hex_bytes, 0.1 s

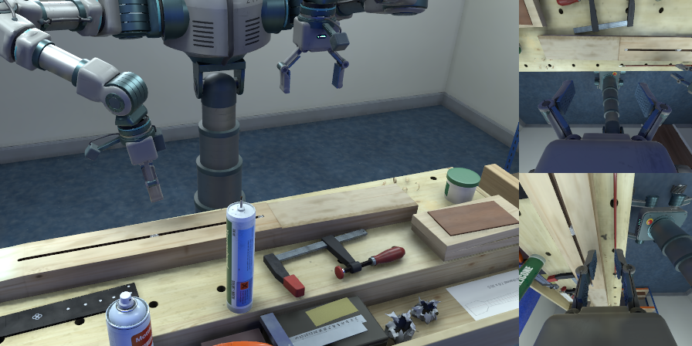R -201 601 924, 18 98 3, -31 2 95, 30. L 112 379 952, 0 100 0, -95 0 -30, 96. Base. Camera 722, 2 51 86, 100 -3 0

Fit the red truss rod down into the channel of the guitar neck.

8228308787DF8737EFB00800800800800800800000800800800
